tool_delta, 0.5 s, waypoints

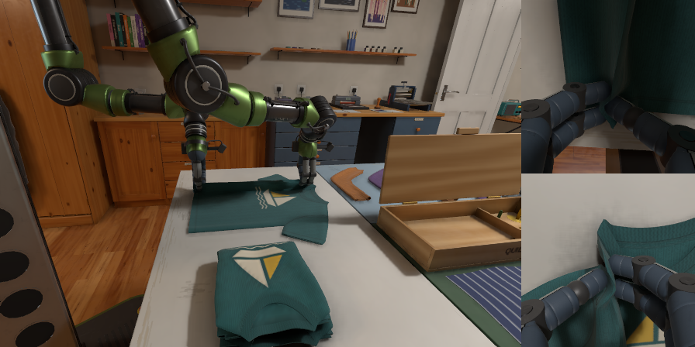R 150 330 768, 1 100 -1, 17 -1 -98, 0, tips 0 -9 142, 12 8 144, -12 9 144. L -177 329 709, 0 100 -2, 18 -2 -98, 0, tips 0 6 142, 12 -7 144, -12 -7 144. Base. Camera 362, 1 37 93, 100 -3 0

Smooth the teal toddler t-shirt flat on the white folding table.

R495530460501498499499t500517490i500486494m500485493 L495530461502500500500t500483490i500514493m500514493 B500500500
